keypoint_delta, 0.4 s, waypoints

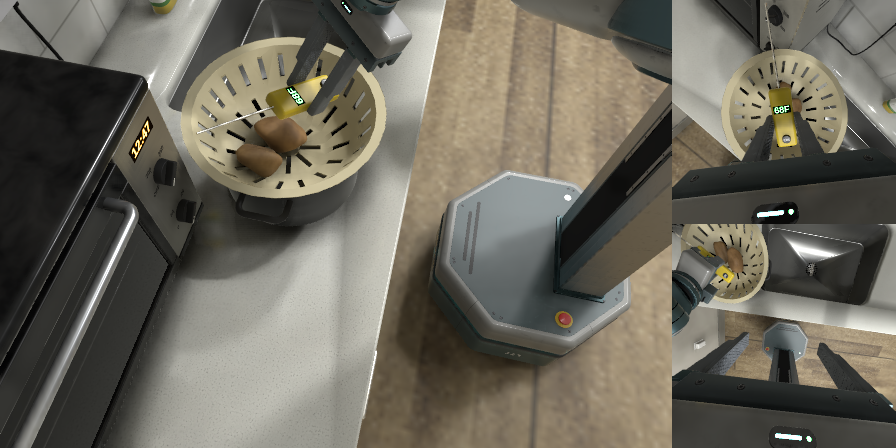R 150 311 673, 0 100 0, 23 0 97, 128. L -40 526 478, -44 90 -3, -58 -26 77, 37. Camera 730, 0 88 47, 100 0 0

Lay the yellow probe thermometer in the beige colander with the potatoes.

R500500500499500500499501500 L498549511508506477503498497
